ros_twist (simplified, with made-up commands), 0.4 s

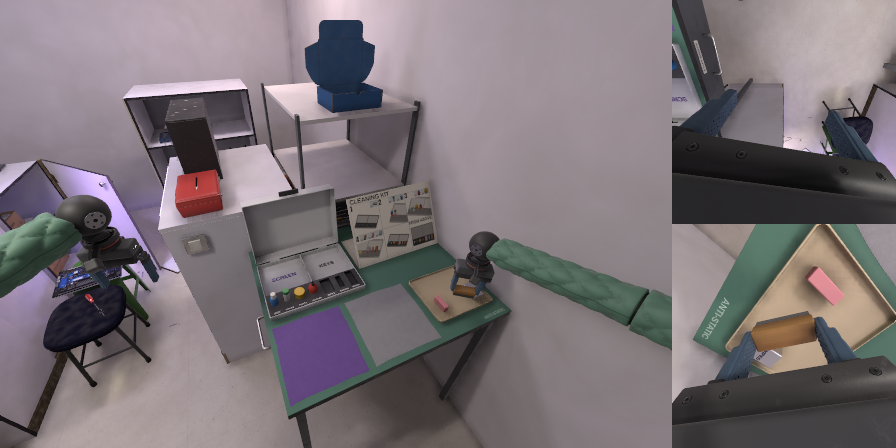R 676 -577 89, 0 0 -100, 41 91 0, 71. L 704 435 308, 0 0 -100, 0 100 0, 110. Base. Head -10 37. Camera 148 -16 852, 78 -14 -61, -17 -98 0

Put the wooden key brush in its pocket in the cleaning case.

right_twist: {linear: {x: 0.077, y: 0.166, z: 0.073}, angular: {x: 0.00, y: 0.00, z: -0.53}}
right_gripper: {position: 0.065}
left_twist: {linear: {x: 0.001, y: 0.000, z: 0.000}, angular: {x: 0.00, y: 0.00, z: 0.00}}
left_gripper: {position: 0.110}
cmd_vel: {linear: {x: 0.000, y: 0.000}, angular: {z: 0.000}}
head: {pan: 0.00, tilt: 0.00}
